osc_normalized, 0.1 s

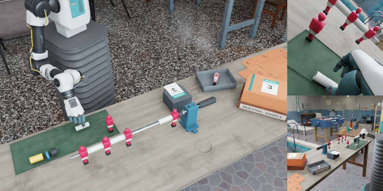R 408 -317 58, 0 0 -100, 96 -28 0, 22, tips 15 21 124, 15 72 125, 7 43 74, -10 40 66, -22 39 60. Base. Camera 1281 -770 1060, -52 53 -67, 73 68 -2

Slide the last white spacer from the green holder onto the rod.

[0.000, 0.001, -0.051, 0.000, 0.000, 0.000, 0.67, 0.000, 0.013, 0.000, 0.000, -0.013, 0.000, 0.000, 0.000, 0.000, 0.000, 0.000, 0.000, 0.000, 0.000, 0.000, 0.000, 0.000, 0.000]
